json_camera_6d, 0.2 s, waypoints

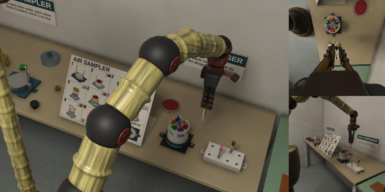R 256 27 1535, -4 73 69, 40 -62 68, 13. Base. Camera 2105, 5 -72 -69
{"arm": {"position": [0.256, 0.027, 1.535], "rotation": [-0.918, -0.299, 0.262, 0.395, -0.618, 0.679], "gripper": 0.013}, "base": [0.000, 0.000, 0.000]}

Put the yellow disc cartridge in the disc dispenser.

{"arm": {"position": [0.185, 0.019, 1.568], "rotation": [-0.987, 0.079, -0.142, -0.157, -0.683, 0.713], "gripper": 0.003}, "base": [0.000, 0.000, 0.000]}
